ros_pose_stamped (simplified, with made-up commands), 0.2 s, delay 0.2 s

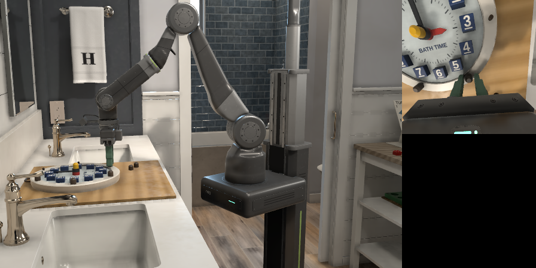R 451 -277 957, 0 0 -100, -52 -86 0, 24. Base. Camera 1070 1091 1315, -59 -79 -17, -80 60 0
pose: {position: {x: 0.4512, y: -0.2769, z: 0.9567}, orientation: {x: -0.963, y: 0.269, z: -0.001, w: 0.001}}
gripper: {position: 0.0239}
base: {forward: 0.0000, left: 0.0000, turn_left: 0.000}

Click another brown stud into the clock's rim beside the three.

pose: {position: {x: 0.4500, y: -0.2769, z: 0.9728}, orientation: {x: -0.963, y: 0.269, z: -0.001, w: 0.000}}
gripper: {position: 0.0277}
base: {forward: -0.0001, left: 0.0000, turn_left: 0.000}
